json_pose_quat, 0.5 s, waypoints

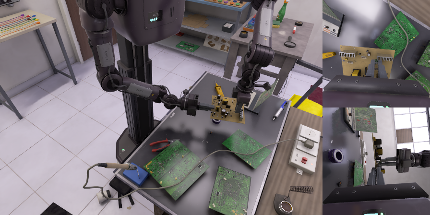R 346 154 135, 78 62 2, -2 -1 100, 2. L 446 214 167, 2 1 -100, 63 -78 1, 9. Base. Camera 769 -493 847, -57 44 -70, 61 79 0
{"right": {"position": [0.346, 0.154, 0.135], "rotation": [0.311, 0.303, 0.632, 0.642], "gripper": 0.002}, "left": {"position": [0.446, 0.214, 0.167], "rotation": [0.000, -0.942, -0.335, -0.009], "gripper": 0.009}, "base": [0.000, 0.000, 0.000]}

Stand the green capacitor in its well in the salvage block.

{"right": {"position": [0.346, 0.154, 0.136], "rotation": [0.312, 0.302, 0.628, 0.646], "gripper": 0.000}, "left": {"position": [0.431, 0.259, 0.195], "rotation": [0.000, -0.922, -0.387, -0.008], "gripper": 0.006}}
